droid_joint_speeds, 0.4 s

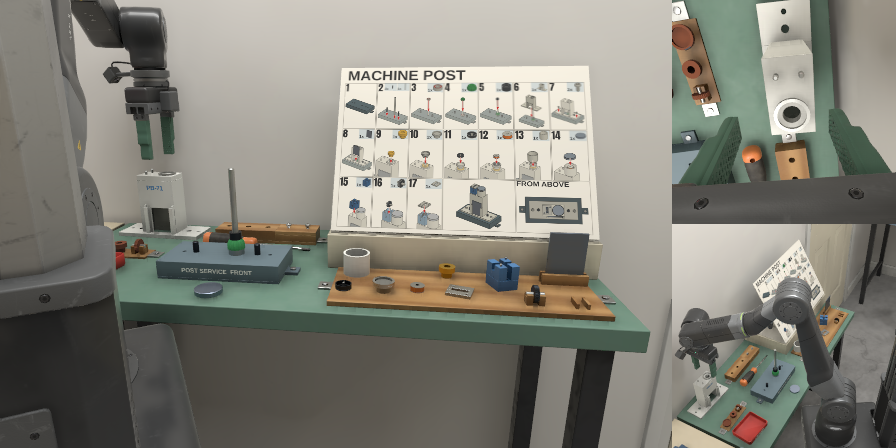R joints 12 29 81 0 71 114, 525 -160 173, 0 1 -100, 81 -58 -1, 68. Torso joints 384. Camera -490 -96 303, 88 -39 -28, -40 -91 -1

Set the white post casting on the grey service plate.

[-0.04, 0.06, -0.02, -0.02, -0.04, 0.02, 0.38, 0.000]
